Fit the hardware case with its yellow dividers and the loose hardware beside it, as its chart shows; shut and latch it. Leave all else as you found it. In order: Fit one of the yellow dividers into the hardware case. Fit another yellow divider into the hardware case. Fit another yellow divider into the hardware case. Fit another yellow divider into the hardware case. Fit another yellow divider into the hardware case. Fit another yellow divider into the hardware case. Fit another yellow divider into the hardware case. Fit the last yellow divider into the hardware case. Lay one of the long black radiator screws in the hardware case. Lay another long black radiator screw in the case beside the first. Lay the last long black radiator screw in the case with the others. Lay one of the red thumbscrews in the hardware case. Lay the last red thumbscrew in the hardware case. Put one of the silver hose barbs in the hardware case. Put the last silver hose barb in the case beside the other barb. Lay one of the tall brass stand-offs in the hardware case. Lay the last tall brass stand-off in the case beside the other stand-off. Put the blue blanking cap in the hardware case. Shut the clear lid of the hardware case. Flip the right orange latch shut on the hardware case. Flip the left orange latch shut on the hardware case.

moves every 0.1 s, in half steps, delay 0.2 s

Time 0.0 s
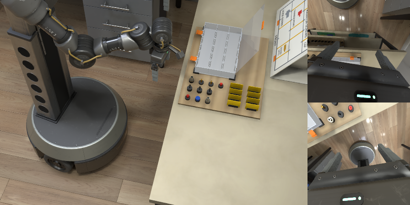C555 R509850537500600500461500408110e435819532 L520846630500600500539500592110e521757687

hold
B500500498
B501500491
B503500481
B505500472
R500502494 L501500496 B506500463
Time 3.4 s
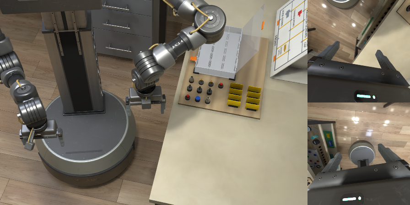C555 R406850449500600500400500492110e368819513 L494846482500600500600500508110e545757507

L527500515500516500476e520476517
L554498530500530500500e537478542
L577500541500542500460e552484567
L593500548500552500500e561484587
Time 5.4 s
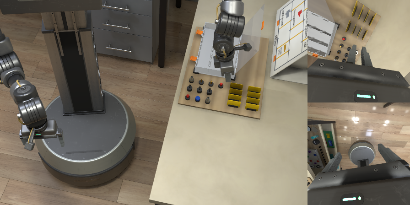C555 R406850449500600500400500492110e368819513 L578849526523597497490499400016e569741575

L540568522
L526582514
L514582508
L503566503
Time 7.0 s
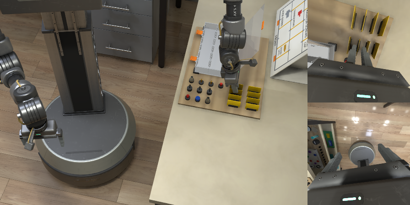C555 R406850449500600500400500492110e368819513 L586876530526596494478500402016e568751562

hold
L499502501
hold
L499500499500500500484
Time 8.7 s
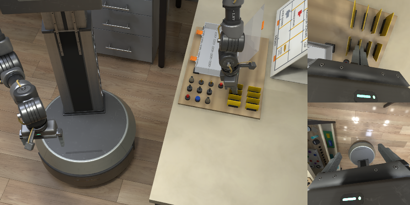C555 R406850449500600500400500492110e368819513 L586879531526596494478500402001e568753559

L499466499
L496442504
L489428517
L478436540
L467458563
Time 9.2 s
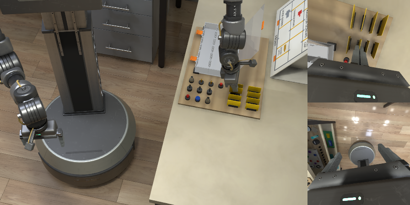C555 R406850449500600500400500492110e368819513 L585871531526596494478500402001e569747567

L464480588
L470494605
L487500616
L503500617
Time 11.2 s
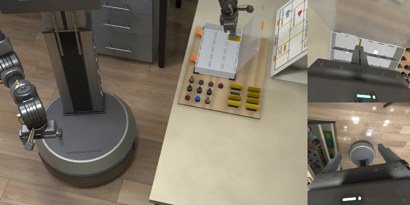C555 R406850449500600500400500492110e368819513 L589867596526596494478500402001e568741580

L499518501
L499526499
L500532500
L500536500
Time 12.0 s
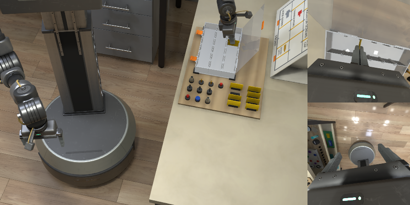C555 R406850449500600500400500492110e368819513 L589876596526596494478500402001e568751577

hold
hold
hold
L500500500500500500511
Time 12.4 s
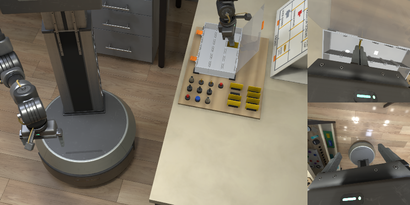C555 R406850449500600500400500492110e368819513 L589878596526596494478500402001e568753578

hold
hold
hold
L500496500
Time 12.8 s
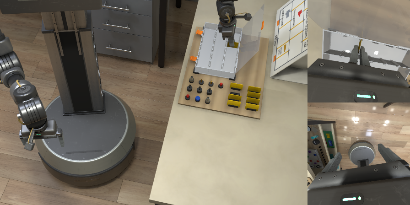C555 R406850449500600500400500492110e368819513 L589878596526596494478500402012e568753578

L500484500
L499470499
L498458493
L496454482
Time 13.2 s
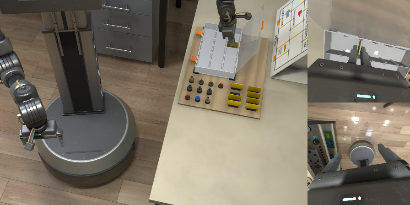C555 R406850449500600500400500492110e368819513 L589876596526596494478500402012e568750578

L492460453
L488472424500500500503
L484484398
L484494390
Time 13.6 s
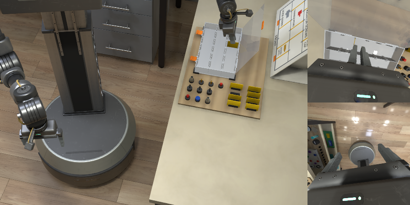C555 R406850449500600500400500492110e368819513 L588868588527596494478500402012e569739579

L484498387
L481500387
L481498387
L486500386
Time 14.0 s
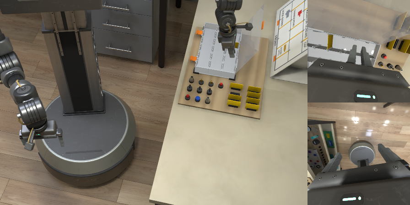C555 R406850449500600500400500492110e368819513 L585867568527596494478500402015e569737578

L496500393
L506500405
L517504430
L525512454
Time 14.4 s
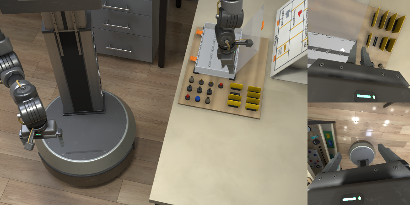C555 R406850449500600500400500492110e368819513 L584867544526596494478500402015e569742574

L521522479
L513526490
L506518497
hold
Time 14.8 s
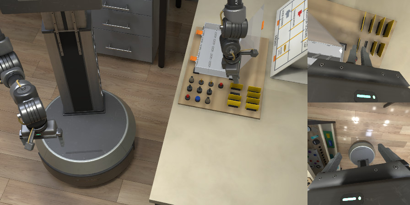C555 R406850449500600500400500492110e368819513 L587871538526596494478500402015e569747571

hold
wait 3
L500500503
hold
hold
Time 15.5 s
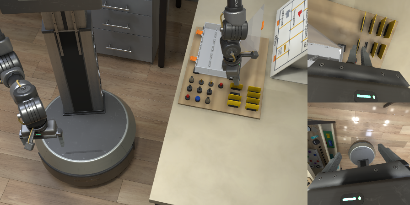C555 R406850449500600500400500492110e368819513 L588872538526596494478500402015e569748570

hold
L500506500
L500516500
L499526501
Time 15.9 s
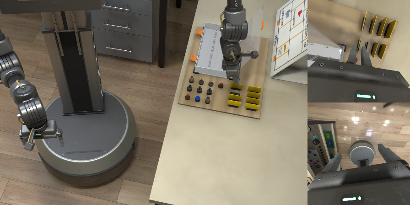C555 R406850449500600500400500492110e368819513 L588872538526596494478500402015e569748571

L500532500
L499528499
L500518500
hold
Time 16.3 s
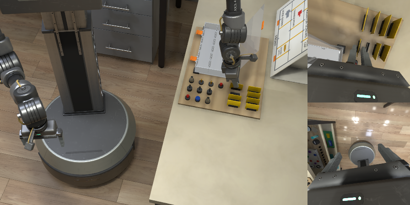C555 R406850449500600500400500492110e368819513 L588878538526596494478500402015e568753569

L499502501
hold
L500500500500500500485
hold
hold
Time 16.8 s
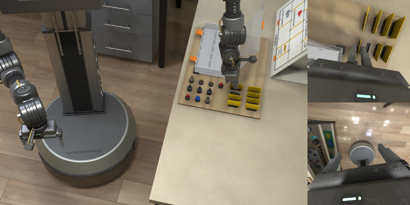C555 R406850449500600500400500492110e368819513 L588879538526596494478500402015e568754568

hold
hold
hold
hold
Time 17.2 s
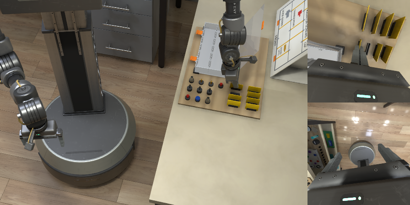C555 R406850449500600500400500492110e368819513 L588879538526596494478500402001e568754568

hold
L499486501
L499472501
L497448503
L493432504
L483432509
L472452517
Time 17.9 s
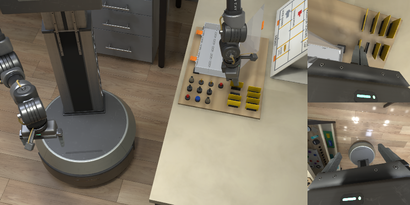C555 R406850449500600500400500492110e368819513 L588872539527596494478500402001e569746571

L464474529
L464490543
L478500565
L493502585e499478524
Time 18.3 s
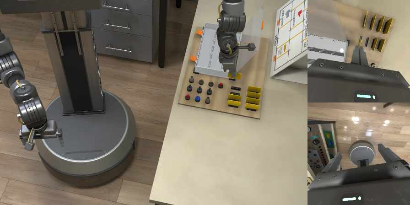C555 R406850449500600500400500492110e368819513 L583863542527596494478500402001e569740574

L508504589
L512508576
L512514554
L506518528
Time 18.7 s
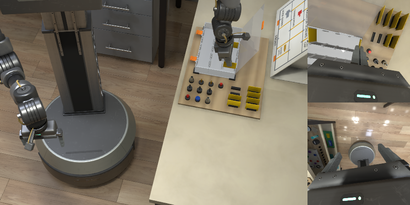C555 R406850449500600500400500492110e368819513 L581864556526596494478500402001e569736578

L503514511
L501506504
hold
hold
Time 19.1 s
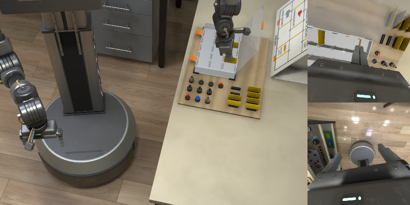C555 R406850449500600500400500492110e368819513 L583867564526596494478500402001e569737578

hold
L499504499
L499510499
L499516501
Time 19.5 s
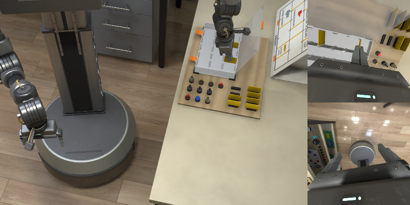C555 R406850449500600500400500492110e368819513 L582867564526596494478500402001e569737578

L499518501
L500526500
L499534499
L500536500
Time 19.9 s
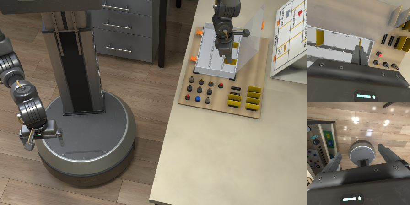C555 R406850449500600500400500492110e368819513 L582870564526596494478500402001e569741577

L500532500
L500524500
L499516501
hold
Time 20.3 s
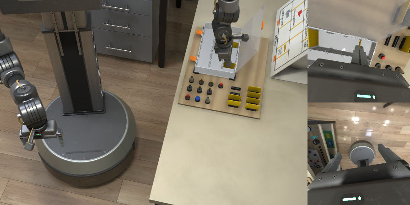C555 R406850449500600500400500492110e368819513 L582877564526596494478500402001e569747575

hold
hold
L500502500500500500511
hold
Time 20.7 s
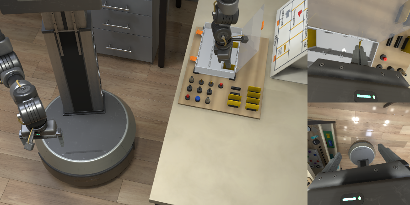C555 R406850449500600500400500492110e368819513 L582878564527596494478500402001e569748574

hold
hold
L499496499
L499484499
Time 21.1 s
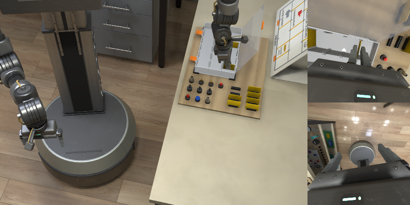C555 R406850449500600500400500492110e368819513 L582879564526596494478500402012e569748574

L499470499
L499456496
L496450485500500503503
L491458458502500507500
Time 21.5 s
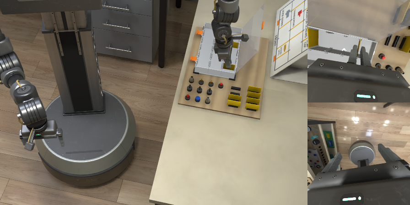C555 R406850449500600500400500492110e368819513 L582874564526596494478500402012e569743576

L486472431503500511504
L485488407503500514500
L493496395504500515500
L504500390504500518500
